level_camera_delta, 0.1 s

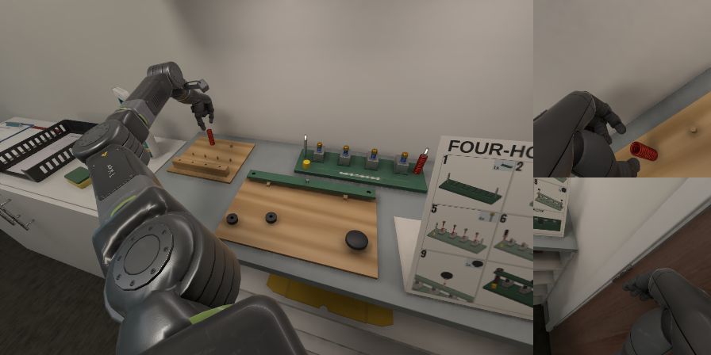R 449 180 -259, 0 100 0, 88 0 47, 96, tips 15 -12 123, 21 106 124, 4 106 125, -13 107 122, -28 104 102. L -242 395 760, 0 100 0, -34 0 -94, 20, tips 15 -22 125, 15 -72 125, 6 -43 74, -10 -40 66, -22 -39 59. Base. Head 62 39. Camera 492, -5 66 75, 100 7 0

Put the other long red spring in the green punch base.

R500500500500500500500 L503500499t500500500i500500500m500500500r500500500l501500499 B500500500 E499500
